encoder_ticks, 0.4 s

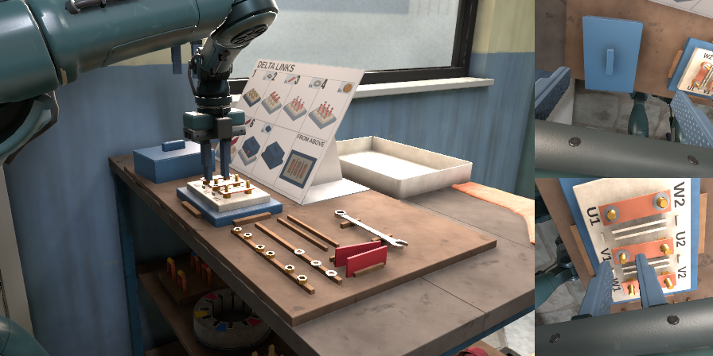R joints 104 -2 -113 79 -71 71 -15, 448 68 89, 0 -1 -100, 100 0 0, 26. L joints 108 52 -88 83 -81 107 -147, 498 321 266, 0 0 -100, 0 -100 0, 110. Torso joints 387. Base. Camera 79 -711 355, 50 81 -31, 85 -53 0
3231,2027,765,2943,1240,2858,1872,26,3272,2638,1043,2997,1130,3260,377,110,387,0,0,2048

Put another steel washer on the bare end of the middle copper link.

3268,2172,749,3072,1225,2849,1847,26,3271,2639,1043,2998,1129,3259,377,110,388,0,0,2048
